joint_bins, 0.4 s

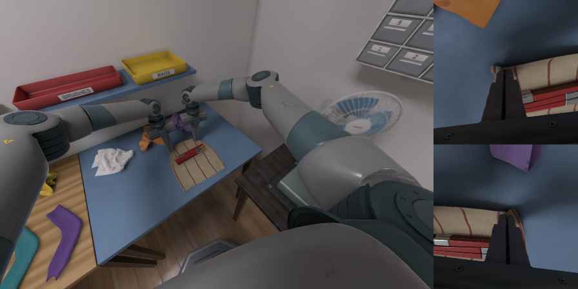R joints 86 19 -109 62 104 -73 35, 710 -144 29, -13 5 -99, 10 -99 -6, 2. L joints 87 8 -112 63 107 -68 61, 682 6 31, -12 -9 -99, 17 -98 7, 2. Torso joints 708. Base. Head -23 49. Camera 130 -30 650, 60 -25 -76, -38 -92 0

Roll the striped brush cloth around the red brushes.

134 141 124 163 108 149 151 0 138 134 118 160 107 149 160 0 130 128 128 128 128 128
